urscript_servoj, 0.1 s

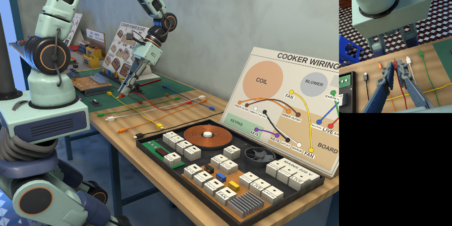R joints -3 23 -5 118 2 77 0, 275 -3 926, -61 2 -79, 5 100 -1, 11. Torso joints 303. Base. Camera -195 -942 1257, 53 76 -38, 82 -58 0
servoj([-0.0552, 0.3941, -0.0867, 2.0656, 0.0316, 1.3449, -0.0047])
rq_move(235)
set_torso([0.303])
set_base([0.000, 0.000, 0.0000])

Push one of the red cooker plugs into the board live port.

servoj([-0.0574, 0.2713, -0.0965, 2.0096, 0.0262, 1.3948, 0.0244])
rq_move(255)
set_base([0.000, 0.000, -0.0001])
